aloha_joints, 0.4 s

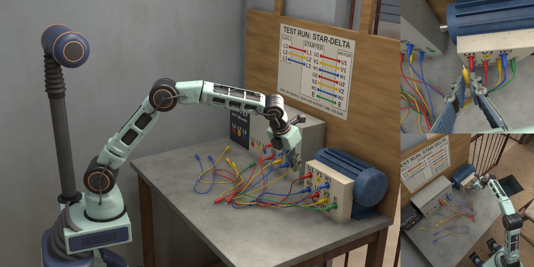R joints 19 33 -2 69 24 58 -51, 692 -144 182, 44 19 -88, 37 -93 -1, 12. Torso joints 214. Base. Camera -121 -1508 949, 29 87 -38, 95 -32 -1
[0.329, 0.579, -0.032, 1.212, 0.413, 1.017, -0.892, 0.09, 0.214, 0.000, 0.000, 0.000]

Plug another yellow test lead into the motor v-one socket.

[0.335, 0.618, -0.070, 1.274, 0.435, 0.853, -0.806, 0.00, 0.214, 0.000, 0.000, 0.000]
